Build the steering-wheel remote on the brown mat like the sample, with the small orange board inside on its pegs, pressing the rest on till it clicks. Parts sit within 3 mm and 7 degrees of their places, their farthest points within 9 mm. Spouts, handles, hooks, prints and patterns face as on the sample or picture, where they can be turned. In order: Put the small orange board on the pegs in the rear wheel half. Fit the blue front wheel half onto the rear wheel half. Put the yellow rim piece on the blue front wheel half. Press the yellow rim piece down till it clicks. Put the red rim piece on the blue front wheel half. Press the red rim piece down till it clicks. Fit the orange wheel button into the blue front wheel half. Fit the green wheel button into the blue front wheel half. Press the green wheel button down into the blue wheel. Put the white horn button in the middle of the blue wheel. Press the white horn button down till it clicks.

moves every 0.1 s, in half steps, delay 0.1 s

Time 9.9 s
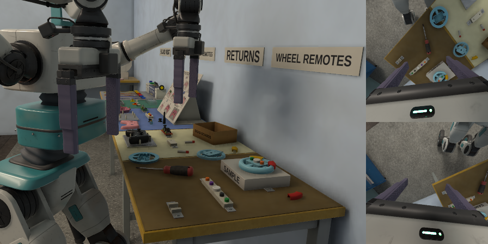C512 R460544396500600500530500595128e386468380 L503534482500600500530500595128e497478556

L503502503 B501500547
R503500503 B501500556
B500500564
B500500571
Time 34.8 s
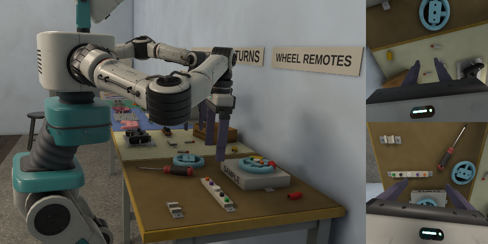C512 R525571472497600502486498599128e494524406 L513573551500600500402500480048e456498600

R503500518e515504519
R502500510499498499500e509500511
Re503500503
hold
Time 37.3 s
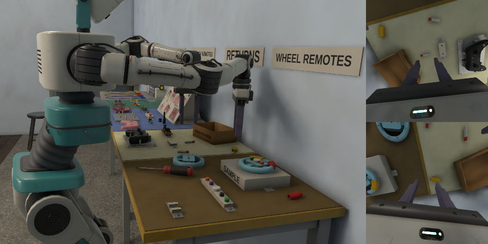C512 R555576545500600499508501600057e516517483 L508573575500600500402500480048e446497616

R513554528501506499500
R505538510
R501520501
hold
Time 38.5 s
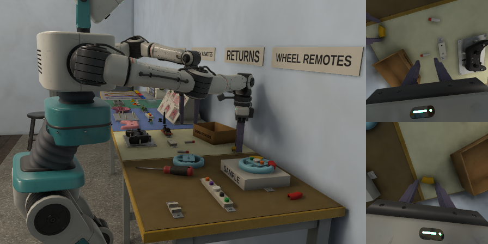C512 R558592552500600500513500599057e511522494 L508573575500600500402500480048e446497616

hold
hold
R500500500500500500484
hold
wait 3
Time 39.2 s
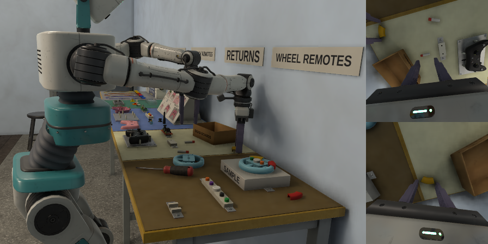C512 R558593552500600500513500599056e511523494 L508573575500600500402500480048e446497616

hold
R500496500 L501500501
R500486500 L506500511
R499472499500498500500 L514500523
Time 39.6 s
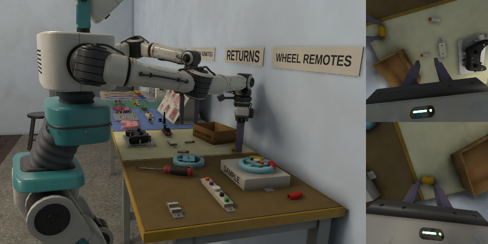C512 R558592552500600500513500599046e511523494 L509573576500600500402500480048e446497616

R491450492500492500500 L528500541
R481434486500484500500 L537500552
R461436468500474500500 L532500545
R445450454499464501500 L520500531
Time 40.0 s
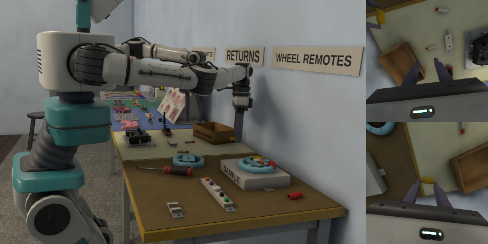C512 R555581550501600500504500600046e514519488 L515573585499600500402499479048e447499616

R431470445500460503500 L509500516
R426486442500458503500
R424496438497458503500
R424502438497458503500
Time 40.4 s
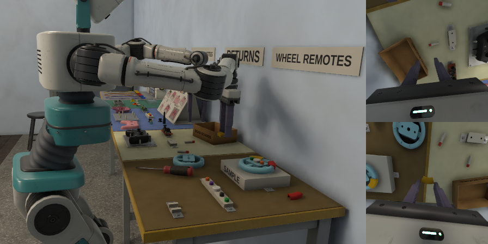C512 R541575538501600501474499597046e518520469 L517573588499600500402499480048e448499615

R424506441497458503500e497520434
R427512443499458501500
R436530449499460501500
R448544459497462503500
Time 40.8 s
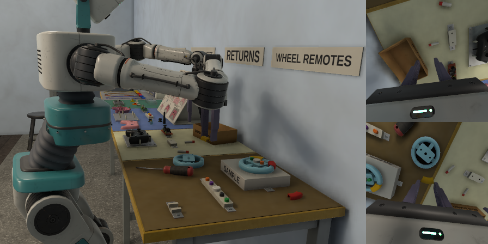C512 R525576526501600501445500584046e518523454 L517573588500600500402500480048e447499615

R469544478499468504500
R487534491500478503500
R497518497500490500500
hold
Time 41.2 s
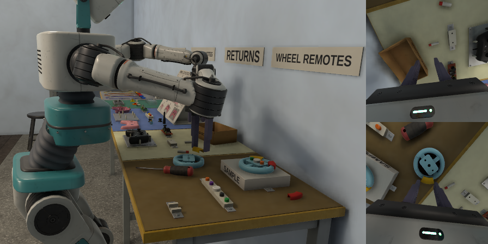C512 R519585521500600500429500571046e516527447 L517573588500600500402500480048e447499615

hold
R500510500
R500518500499502501500
R500520500
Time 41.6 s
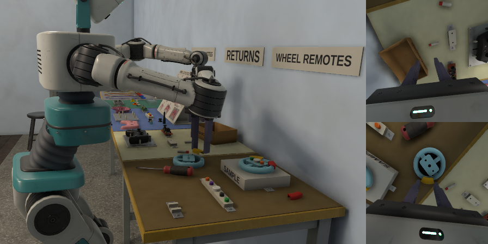C512 R519586521500600500429500571046e516527447 L517573588500600500402500480048e447499615

R500518500
R500516500
R501512499
hold
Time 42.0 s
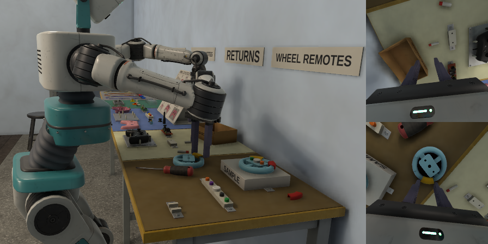C512 R519590521499600499430500571046e516529447 L517573588500600500402500480048e447499615

R500502500
hold
hold
R500502500500500500511
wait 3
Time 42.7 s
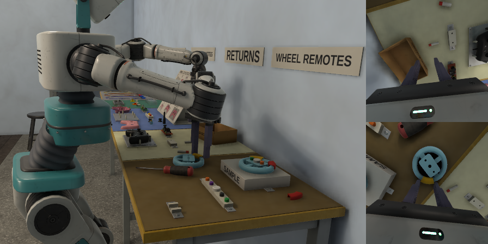C512 R519590521499600499430500571046e516529447 L517573588500600500402500480048e448499615

hold
hold
R500492500
R500480500
R504476493
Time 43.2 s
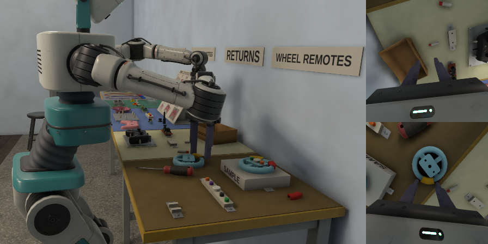C512 R519590521499600499430500571057e516529447 L517573588500600500402500480048e448499615

R510484480
R514496467
R516502461501500499500
R512512468
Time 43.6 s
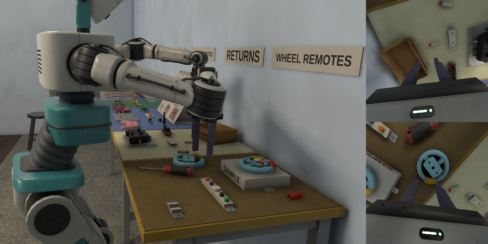C512 R520586518500600499430500571057e515527443 L517573588500600500402500480048e447499615

R506522484
R503530497
R500540500
R501546499
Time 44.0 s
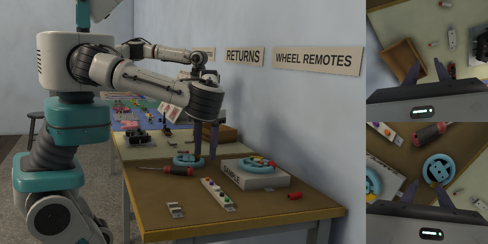C512 R522588513500600501430499571057e514528438 L517573588500600500402500480048e448499615

R501546499 L503504500500500500500
R501530499 L504504501
R501502499
R501482499
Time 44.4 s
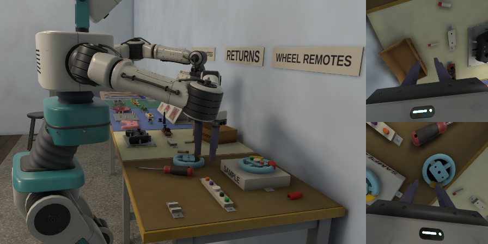C512 R522589513498600503429497571057e513528437 L516573587500600500402500480048e447499616

R500468500
R507454493500506497500
R521440479499514499500
R537442461499528499500
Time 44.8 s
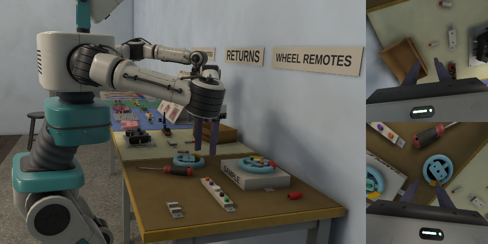C512 R523583512500600501431499572057e514526438 L517573588500600500402500480048e447499616

R553460443500542500500
R565482429500550500500
R569494425500554500500
R568500426499556501500
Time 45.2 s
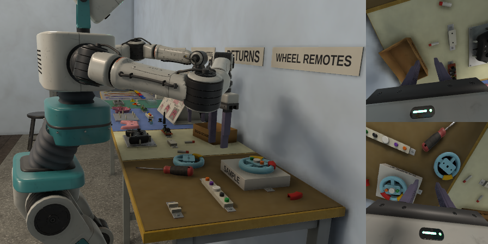C512 R533574501500600500454500589057e512521430 L517573588500600500402500480048e447499616

R568500426500556500500
R569500425499554499500
R569500425499554499500
R571500426499554499500
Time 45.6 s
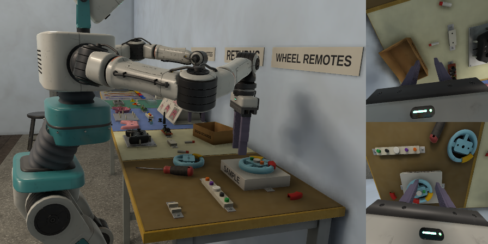C512 R548573484500600500495500600057e508519422 L517573588500600500402500480048e447499616

R571500426499554499500
R569500425499554499500
R568502426499554499500
R569506428500554497500
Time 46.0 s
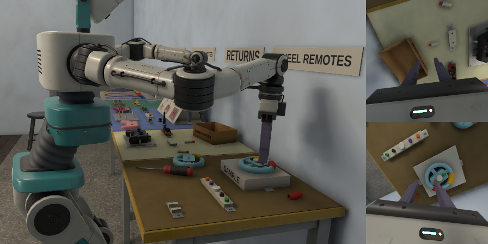C512 R563573467499600500536500593057e507518420 L517573588500600500402500480048e447499616

R568514429500554497500
R560532435499554499500
R548552449499552499500
R532558467499546499500
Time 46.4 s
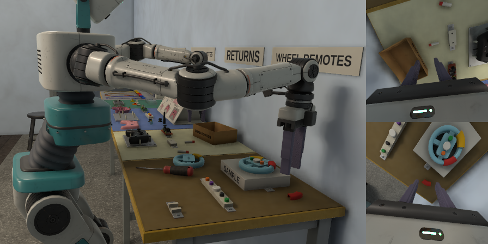C512 R577577452499600500571500571057e509519423 L517573588500600500402500480048e447499616

R516546485499534499500
R505528497499520499500
hold
hold
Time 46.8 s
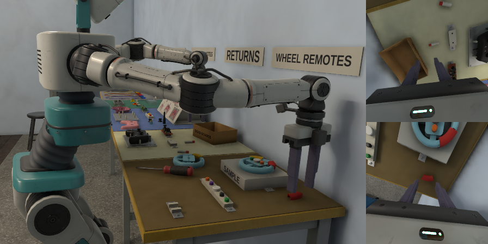C512 R581587447499600500587500549057e510521426 L517573588500600500402500480048e447499616

hold
hold
R500514500
R501528499500498500500
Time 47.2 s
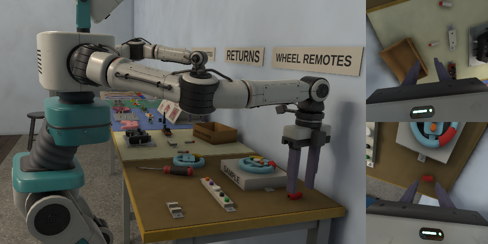C512 R581587447500600500587500549057e510522425 L517573588500600500402500480048e447499616

R503528500
R500522500
R499512501501498499500
hold
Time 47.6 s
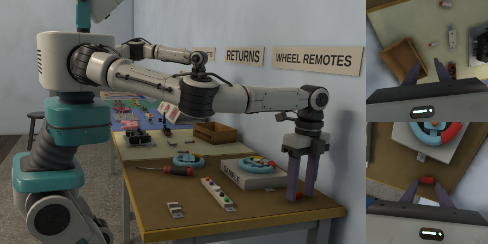C512 R582593447500600500587500550057e510523426 L517573588500600500402500480048e447499616

R500500500500500500500
hold
hold
R500500500500500500484
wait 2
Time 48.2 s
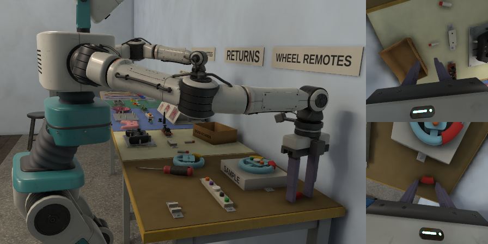C512 R582593447500600500586500550057e509524426 L517573588500600500402500480048e447499616

hold
hold
hold
R500498500
R500486500
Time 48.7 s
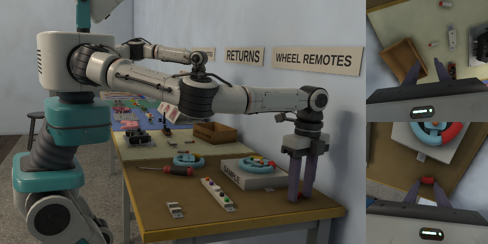C512 R582593447500600500586500550046e509524426 L517573588500600500402500480048e447499616

R499470501
R492446506
R482428514500498500500
R464430529500494500500
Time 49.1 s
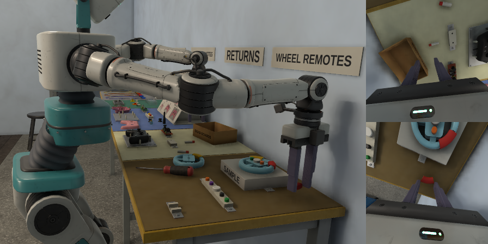C512 R580584448501600500586500551046e509521424 L517573588500600500402500480048e447499616

R445442544501492501500
R434460554500492503500
R429478560500492503500
R423492563500492503500
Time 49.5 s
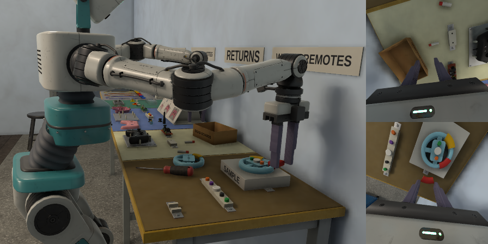C512 R568573458501600500583499556046e506518419 L517573588500600500402500480048e447499616

R422498561500492503500
R423502563501492501500e495500493
R425502564501492501500e500500500
R423500566501492501500e505500507
